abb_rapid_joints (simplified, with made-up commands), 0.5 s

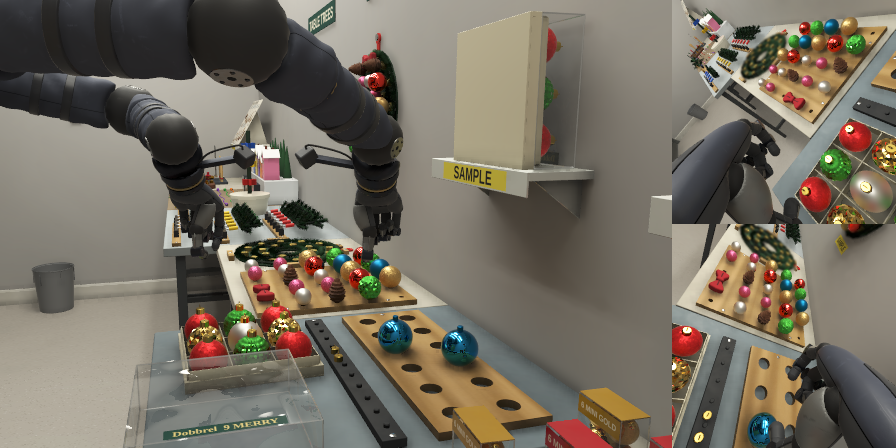R joints 88 49 -108 77 114 -37 -35, 624 -251 155, 0 0 -100, 65 76 0, 33, tips 15 14 109, 15 80 110, 7 43 74, -10 40 66, -21 39 59. L joints 77 -8 -99 90 57 -115 147, 427 -79 155, 0 0 -100, -65 -76 0, 34, tips 16 -13 109, 15 -81 110, 6 -44 75, -10 -40 66, -22 -39 60. Torso joints 764. Base. Camera 50 -969 377, 57 80 -18, 81 -58 0
T_ROB_R: MoveAbsJ [87.6,48.7,-108.3,77.3,114.3,-37.1,-34.6], v10, fine, tool0;
T_ROB_R: g_MoveTo 33.0;
T_ROB_R: Set_thumb [15.2,13.8,109.2];
T_ROB_R: Set_index [15.3,80.1,110.3];
T_ROB_R: Set_middle [6.6,43.4,74.3];
T_ROB_R: Set_ring [-9.8,40.0,65.9];
T_ROB_R: Set_little [-21.2,39.4,59.1];
T_ROB_L: MoveAbsJ [76.6,-8.4,-99.5,90.1,57.4,-114.5,146.9], v10, fine, tool0;
T_ROB_L: g_MoveTo 34.1;
T_ROB_L: Set_thumb [15.6,-13.3,108.9];
T_ROB_L: Set_index [15.5,-80.7,110.1];
T_ROB_L: Set_middle [6.3,-43.9,74.7];
T_ROB_L: Set_ring [-10.0,-39.9,65.7];
T_ROB_L: Set_little [-21.7,-38.7,59.7];
Set_torso [763.8];
Set_base [0.0,0.0,0.0];

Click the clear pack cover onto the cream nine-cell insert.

T_ROB_R: MoveAbsJ [87.6,48.9,-108.3,77.5,114.2,-37.1,-34.4], v500, fine, tool0;
T_ROB_R: g_MoveTo 33.5;
T_ROB_R: Set_thumb [15.7,13.7,108.9];
T_ROB_R: Set_index [15.4,80.3,110.3];
T_ROB_R: Set_middle [6.6,43.4,73.8];
T_ROB_R: Set_ring [-9.8,40.1,65.9];
T_ROB_R: Set_little [-21.0,39.3,59.1];
T_ROB_L: MoveAbsJ [76.6,-8.4,-99.5,90.0,57.3,-114.5,146.8], v300, fine, tool0;
T_ROB_L: g_MoveTo 34.0;
T_ROB_L: Set_thumb [15.6,-13.1,108.9];
T_ROB_L: Set_index [15.5,-80.8,110.1];
T_ROB_L: Set_middle [6.3,-44.0,74.7];
T_ROB_L: Set_ring [-10.0,-39.9,66.0];
T_ROB_L: Set_little [-21.5,-38.7,59.7];
Set_base [-56.9,7.6,-15.7];
